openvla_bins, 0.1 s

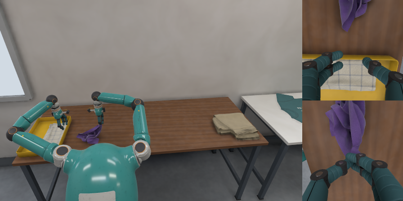R -387 171 1506, -1 85 52, -10 -52 85, 0, tips 0 -7 144, 12 -5 143, -12 4 148. L -661 192 1481, 11 83 54, 7 54 -84, 36, tips 0 27 145, 12 -26 147, -12 -26 146. Base. Camera 1877, 0 -85 -52

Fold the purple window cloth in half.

128 128 128 128 128 128 0 128 128 128 128 128 128 128 128 128 135 132 136 130 137 120 74 128 128 128 128 128 128 128 128 128 128 128 128
